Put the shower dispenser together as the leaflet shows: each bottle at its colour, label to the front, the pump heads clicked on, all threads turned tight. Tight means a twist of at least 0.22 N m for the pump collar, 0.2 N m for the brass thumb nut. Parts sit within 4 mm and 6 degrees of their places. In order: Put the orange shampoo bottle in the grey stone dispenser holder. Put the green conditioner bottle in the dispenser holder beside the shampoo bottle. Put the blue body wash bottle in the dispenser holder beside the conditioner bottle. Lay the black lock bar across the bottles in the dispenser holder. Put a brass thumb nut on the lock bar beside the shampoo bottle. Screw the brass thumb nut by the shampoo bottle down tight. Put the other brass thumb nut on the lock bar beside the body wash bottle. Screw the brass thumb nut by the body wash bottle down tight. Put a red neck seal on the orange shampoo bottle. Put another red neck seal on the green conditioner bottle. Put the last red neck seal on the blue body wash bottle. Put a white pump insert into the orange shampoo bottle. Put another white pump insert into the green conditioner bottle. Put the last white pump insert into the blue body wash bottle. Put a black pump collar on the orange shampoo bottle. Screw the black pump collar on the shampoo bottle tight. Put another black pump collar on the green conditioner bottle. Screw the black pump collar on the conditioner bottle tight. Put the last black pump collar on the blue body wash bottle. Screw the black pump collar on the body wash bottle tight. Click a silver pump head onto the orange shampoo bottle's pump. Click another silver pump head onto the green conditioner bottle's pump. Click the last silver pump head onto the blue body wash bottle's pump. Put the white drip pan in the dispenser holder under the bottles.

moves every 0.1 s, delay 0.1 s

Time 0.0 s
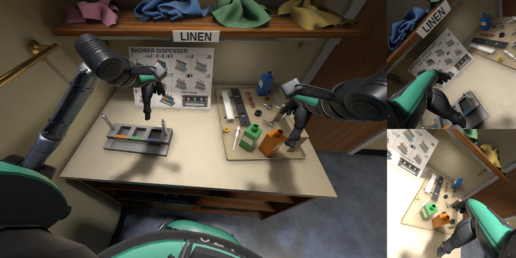C552 R564580315500600500525500597096t515488623i521606624m504606625r487607622l472604602e611572238 L466581341499600500477500403096t515512623i521394624m504394625r488393622l472396602e402580278 E514546

hold
R509499501
R524498503
R532498503500499500500
R531500503
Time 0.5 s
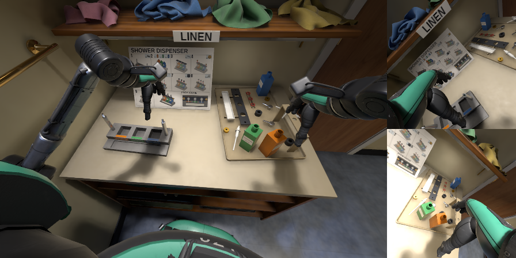C552 R572579316500600500524500597096t515488623i521606624m504606625r487607622l472604602e614570233 L466581341499600500477500403096t515512623i521394624m504394625r488393622l472396602e402580278 E514546

R521501502
hold
R501500500
hold
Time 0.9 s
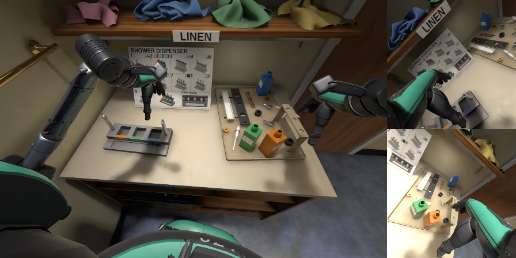C552 R577580317500600500524500597096t515488623i521606624m504606625r487607622l472604602e616568230 L466581341499600500477500403096t515512623i521394624m504394625r488393622l472396602e402580278 E514546

hold
B500499500
B501493498
B504483496
B507472493
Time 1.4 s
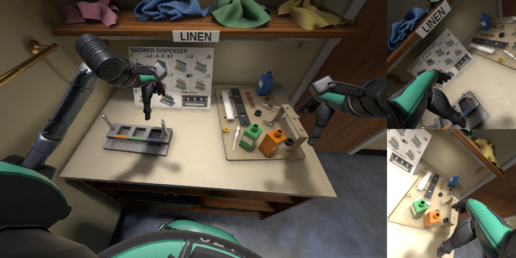C552 R577579317501600500524500597096t515488623i521606624m504606625r487607622l472604602e617568230 L466581341500600500477500403096t515512623i521394624m504394625r487393622l472396602e404580278 E514546

B509461490
L505499500 B510451487
B512442486
B513437484
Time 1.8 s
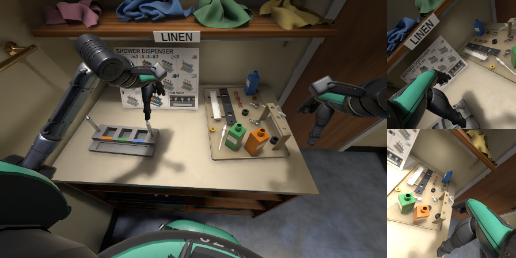C552 R577580317501600500524500597096t515488623i521606624m504606625r487607622l472604602e619568229 L466581341499600500477499403096t515512623i521394624m504394625r488393622l472396602e406580278 E514547

B514432483
B514431482
R501500500 B514431483
B513434483
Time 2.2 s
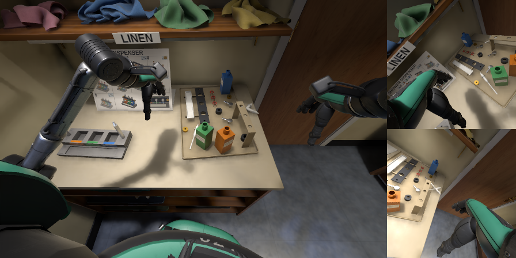C552 R577580317500600500524500597096t515488623i521606624m504606625r487607622l472604602e619568229 L466581341499600500477499403096t515512623i521394624m504394625r488393622l472396602e405580278 E514546

B513438485
B512445486
B510454489
B507464491
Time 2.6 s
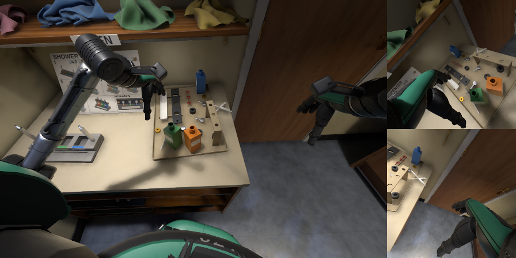C552 R577580317500600500524500597096t515488623i521606624m504606625r487607622l472604602e614568230 L466581341499600500477499403096t515512623i521394624m504394625r488393622l472396602e401580278 E514546

B505475494
B503487496
hold
hold
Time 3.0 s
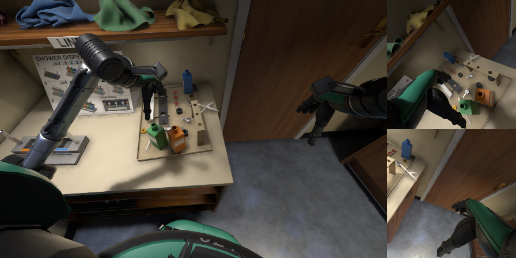C552 R577580317500600500524500597096t515488623i521606624m504606625r487607622l472604602e615568230 L466581341499600500477500403096t515512623i521394624m504394625r488393622l472396602e401580278 E514546

hold
hold
hold
E504497
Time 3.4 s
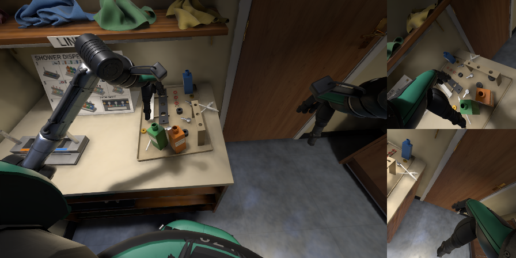C552 R577580317500600500524500597096t515488623i521606624m504606625r487607622l472604602e616568230 L466581341499600500477500403096t515512623i521394624m504394625r488393622l472396602e402580278 E514546

E522485
E552464
E588439
E618418
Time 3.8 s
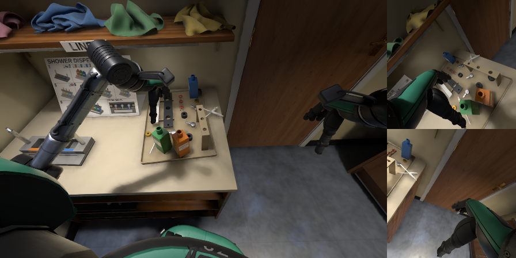C547 R586581307500600500534500594096t515488623i521606624m504606625r487607622l472604602e615570216 L478583343499600500466500406096t515512623i521394624m504394625r488393622l472396602e408582287 E520542

E636405
E639403
E626412
E599431
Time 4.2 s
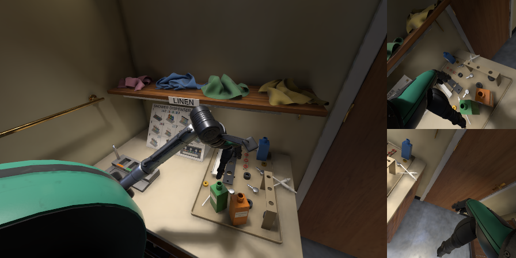C524 R613590249500600500578500563096t515488623i521606624m504606625r487607622l472604602e591579156 L539591335499600500423500437096t515512623i521394624m504394625r488393622l472396602e450590324 E551521

E562457
hold
hold
hold
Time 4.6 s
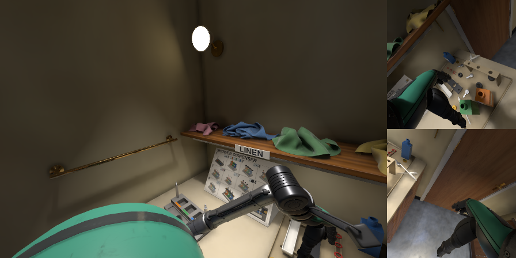C512 R614595217500600500592500539096t515488623i521606624m504606625r487607622l472604602e568583134 L567596320499600500408500460096t515512623i521394624m504394625r488393622l472396602e478595333 E567510

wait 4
Lr500502500
Li501500500m501500500r500520501l501508504
Li502500500r501552487l503537506
Li502500500m502500500r502562457l507561486
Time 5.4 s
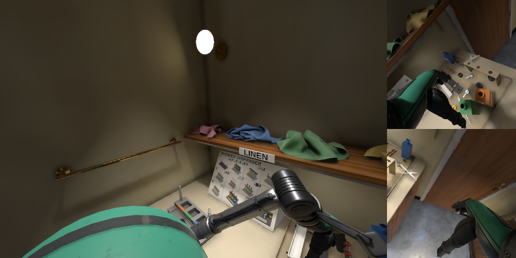C512 R614595216500600500592500539096t515488623i521606624m504606625r487607622l472604602e567584133 L567596319499600500408500461096t515512623i522395624m505394625r488419621l473409608e479595334 E567509

Lr502541447l506553460
Ll505526456
Lr501501488
Lr500500498
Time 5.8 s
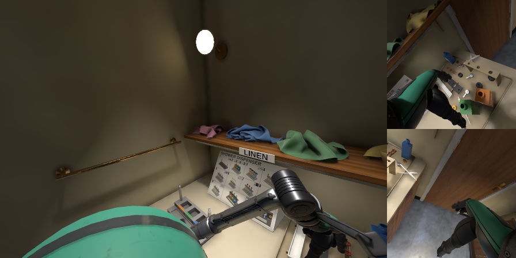C512 R614595216500600500592500539096t515488623i521606624m504606625r487607622l472604602e567584133 L567596319499600500408500461096t515512623i523394624m506394625r490460569l479462567e479595334 E567509

Lr500500498
L501499499l500500498
L502498496499500500500r500500498
L505496492498501499500r500500498e506497502
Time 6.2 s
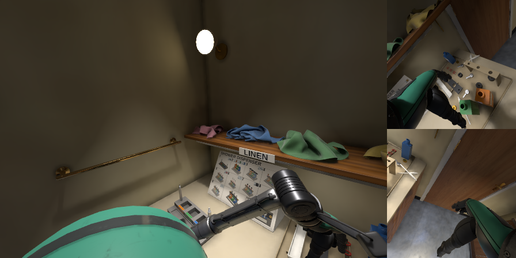C512 R614595216500600500592500539096t515488623i521606624m504606625r487607622l472604602e567584133 L568596318499600499408499461096t515512623i523394624m506394625r490460567l479462562e479595333 E567509

L508494487497501499500l500499499e509494504
L510492482497501499500e513492505
L511491478496502498500l500499499e516491505
L512490474495502498500e518489506
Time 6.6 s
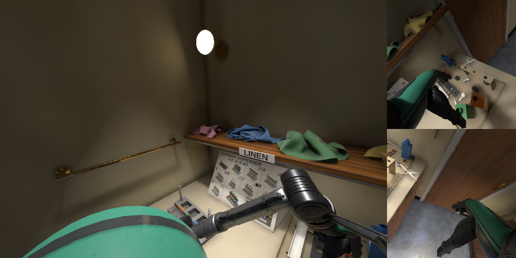C512 R614595216500600500592500539096t515488623i521606624m504606625r487607622l472604602e567584133 L571593312501600496407499463096t515512623i523394624m506394625r490460566l478461561e485593335 E567509

L512489472495502499500e521486507
L511487470495501500500e524482507
L510488469495501501500e524479507
L509488468496500501500e524475507
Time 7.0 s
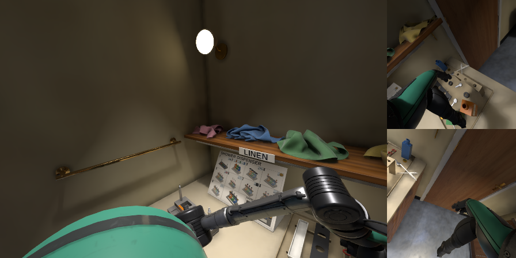C512 R614595216500600500592500539096t515488623i521606624m504606625r487607622l472604602e567584133 L576588298501599489407496464096t515512623i523394624m506394625r490460566l478461560e494586338 E567509

L507488469496499501500e523472507
L505490472497498502500e522469507
L503492475498496504500e521466508
L501494479499494504500e520463506
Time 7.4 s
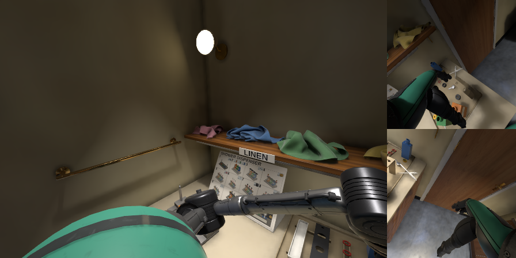C512 R614595216500600500592500539096t515488623i521606624m504606625r487607622l472604602e567584133 L578585288498599486408493461096t515512623i523394624m506394625r490460566l478461560e503573341 E567509

L499495484501493504500e517461505
L498496490502491504500e513460504
L498496496502489504500e510458502
L497497502503487504500e507458501
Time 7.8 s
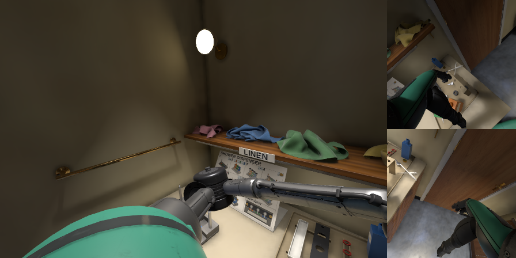C512 R614595216500600500592500539096t515488623i521606624m504606625r487607622l472604602e567584133 L578583284494599487414489450096t515512623i523394624m506394625r490460566l478461560e509557342 E567509

L497498507504485503500e504457500
L496497512504483503500e501458499
L496496516504482502500e498460498
L496495519505482501500e496464498
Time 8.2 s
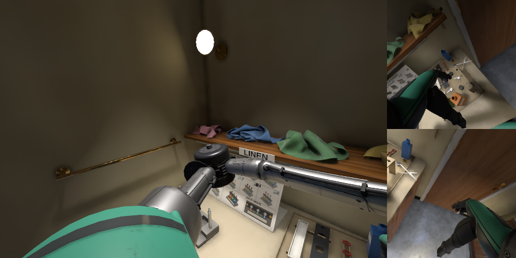C512 R614595216500600500592500539096t515488623i521606624m504606625r487607622l472604602e567584133 L576583288493599491429489431096t515512623i523394624m506394625r490460566l478461560e510540342 E567509

L496494520505483500500e494467496
L496493521505483499500e493471497
L495492521504483498500e492473496
L495493520503484498500e492477496
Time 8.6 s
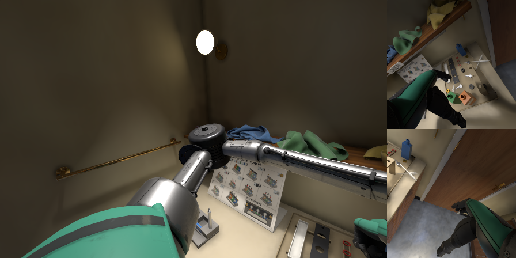C512 R614595216500600500592500539096t515488623i521606624m504606625r487607622l472604602e567584133 L574579298497600496450495413096t515512623i523394624m506394625r490460566l478461560e507528341 E567509

L496491519503486498500e491477496
L496494517503488499500e494483496
L496495513502491499500e494487497
L498495509502493499500e496490498
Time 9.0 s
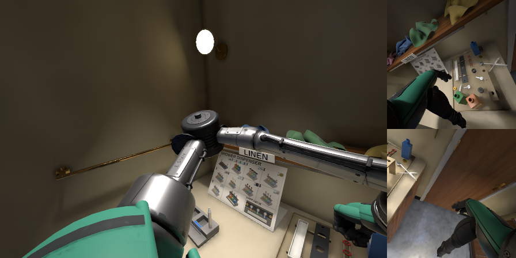C512 R614595216500600500592500539096t515488623i521606624m504606625r487607622l472604602e567584133 L573577304499600499463499407096t515512623i523394624m506394625r490460566l478461560e503521340 E567509

L499497506501496499500e497493498
Le499497499
L499500501
hold
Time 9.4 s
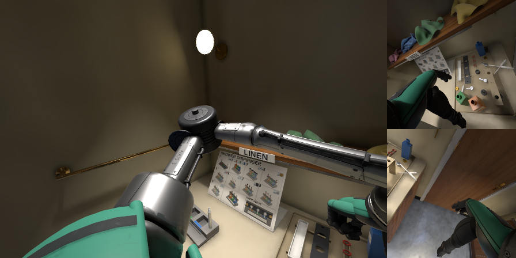C512 R614595216500600500592500539096t515488623i521606624m504606625r487607622l472604602e567584133 L573577305500600500466500406096t515512623i523394624m506394625r490460566l478461560e502519340 E567509

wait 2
R500501500
R500505500e500506501 L501504500e505515504
R500511500e501514502 L501511500e508531507
R500519500e503523502 L500520501500499501500e510544509
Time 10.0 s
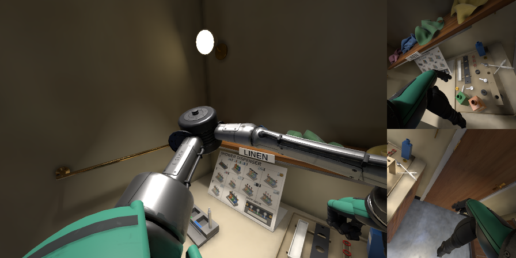C512 R614596216500600500592500539096t515488623i521606624m504606625r487607622l472604602e567584133 L573577305500600500466500406096t515512623i523394624m506394625r490460566l478461560e504523341 E567510

R501524501500500501500e503528502 L501525501e510548509
R501529500e502529501 L501529501e510550509
R501529500e501528500 L501529500e509548508
R499526500e502527500 L500526500e508542506
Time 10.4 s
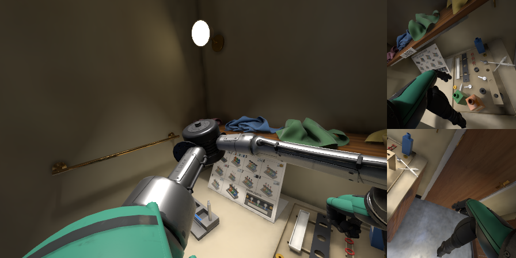C513 R610596214499600500592501539096t515488623i521606624m504606625r487607622l472604602e563587132 L569578304499600500467500406096t515512623i523394624m506394625r490460566l478461560e503534343 E567509

R499522500e504526501 L500523500500500500500e507535505
R500522500e505526501 L499522500e506529505
R500523500e506527502 L500523500e505526504
R500523500e505527502 L500523500e505523504
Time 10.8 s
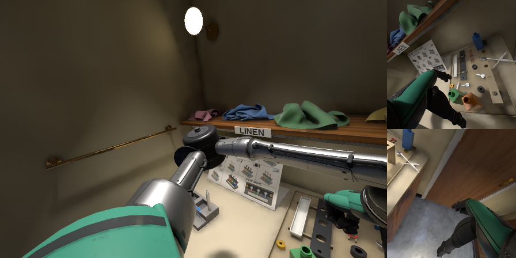C514 R604595212499600500592501539096t515488623i521606624m504606625r487607622l472604602e560585130 L563577302499600500467499405096t515512623i523394624m506394625r490460566l478461560e500534342 E567509

R500522500e505526501 L500523500e505520504
R500522499e505526501 L499522500e504519504
R500522499e506527502 L499521500e504519504
R500522500e506528502 L500522500e505520504
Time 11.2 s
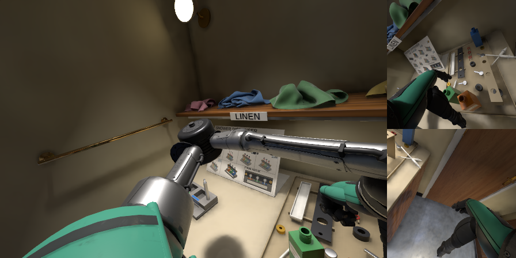C515 R599593211499600500592501540096t515488623i521606624m504606625r487607622l472604602e557586128 L558575300499600500468499405096t515512623i523394624m506394625r490460566l478461560e497532342 E567509

R500520500e507527502 L500521500e505519504
R499517500e509526503 L499518500e504518504
R499512499e511524504 L498511500e504516503
R499505499500500499500e508515504
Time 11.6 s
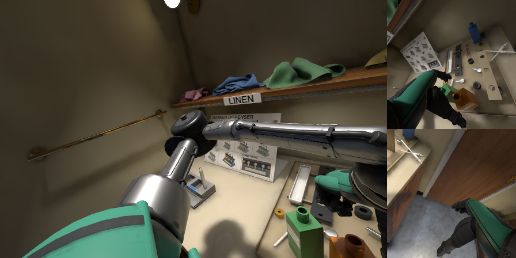C516 R592588208499600500592501540096t515488623i521606624m504606625r487607622l472604602e554583126 L550569297499600500468499405096t515512623i523394624m506394625r490460566l478461560e491526340 E567509

R500499500e503505502 L499499499501500499500
hold
hold
hold
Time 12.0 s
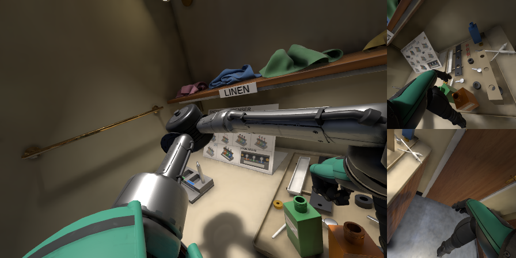C516 R592586208500600500592500540096t515488623i521606624m504606625r487607622l472604602e555583127 L549568297500600501469501405096t515512623i523394624m506394625r490460566l478461560e491525340 E567509

R500502500
L501499500t500497501i500506501m500503500
L500488500t500491501i500512501m500509500e496490499
L499479500t500488501i501514501m500512500e494483497
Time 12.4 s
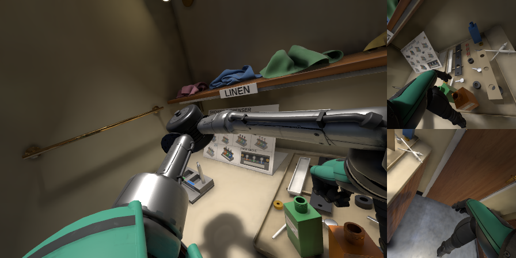C516 R592586208500600500592500540096t515488623i521606624m504606625r487607622l472604602e554583127 L549566296500600500469500405094t515509624i523401625m506398625r490460566l478461560e490524339 E567509

L500486500499501500500t500489500i501512500m500512500e493485497
L501501500t500489500i500504500m500512500e496494499
L501516501t500494500i500504500m500505500e497498500
L501520501t500495500m500504500e498497499
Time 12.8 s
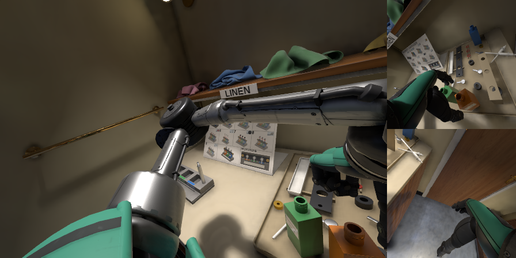C516 R592586208500600500592500540096t515488623i521606624m504606625r487607622l472604602e554583127 L550564297500600499468500405069t515496624i524412626m506411625r490460566l478461560e488520339 E567509

L500514500t500493500i500504500m500502500r500499499l501500499
Lt500498500i500501500r500499500
Lt500494500i500503500m500504500
R500500500 Lt500502500i500499500m500501500r500500501
